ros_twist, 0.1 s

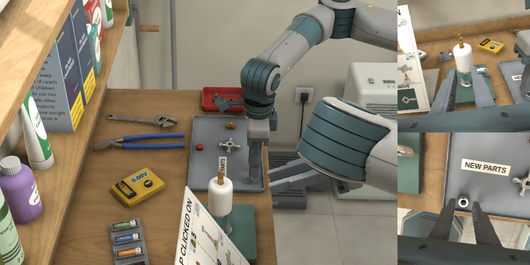R 623 -125 890, 0 0 -100, 15 -99 0, 33. L 566 44 1010, 90 14 -42, 16 -99 0, 26. Base. Camera 554 853 1775, 16 -76 -62, -98 -20 -1

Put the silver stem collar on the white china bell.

right_twist: {linear: {x: 0.000, y: 0.001, z: -0.069}, angular: {x: 0.00, y: 0.00, z: 0.00}}
right_gripper: {position: 0.033}
left_twist: {linear: {x: 0.000, y: 0.000, z: 0.000}, angular: {x: 0.00, y: 0.00, z: 0.00}}
left_gripper: {position: 0.026}
cmd_vel: {linear: {x: 0.000, y: 0.000}, angular: {z: 0.00}}
